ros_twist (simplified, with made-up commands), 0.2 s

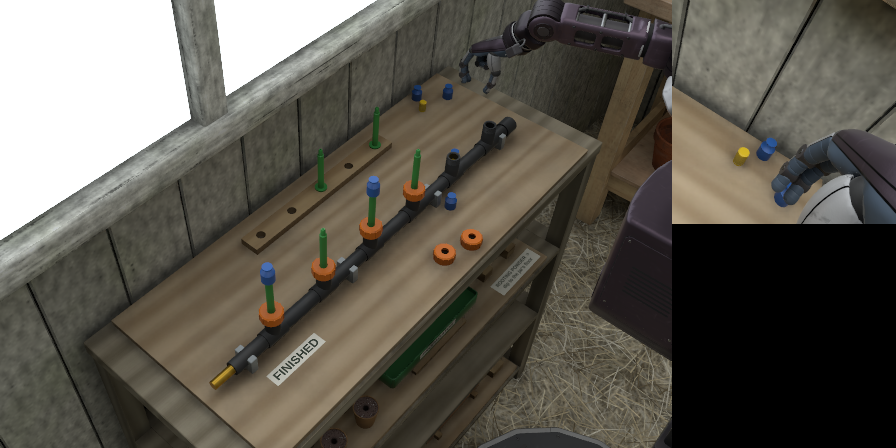R 577 -318 985, 1 19 -98, 100 -4 0, 37, tips 13 14 104, 20 64 105, 5 64 106, -9 34 55, -18 33 50. Base. Camera -67 816 1960, 45 -50 -74, -74 -67 1

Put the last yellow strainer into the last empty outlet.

twist: {linear: {x: 0.126, y: 0.064, z: -0.045}, angular: {x: -0.28, y: -0.01, z: 0.59}}
gripper: {position: 0.038}
thumb: {thumb_x: 0.000, thumb_y: 0.000, thumb_z: 0.000}
index: {index_x: 0.000, index_y: 0.000, index_z: 0.000}
middle: {middle_x: 0.000, middle_y: 0.000, middle_z: 0.000}
ring: {ring_x: 0.000, ring_y: 0.000, ring_z: 0.000}
little: {little_x: 0.000, little_y: 0.000, little_z: 0.000}
cmd_vel: {linear: {x: 0.000, y: 0.000}, angular: {z: 0.00}}
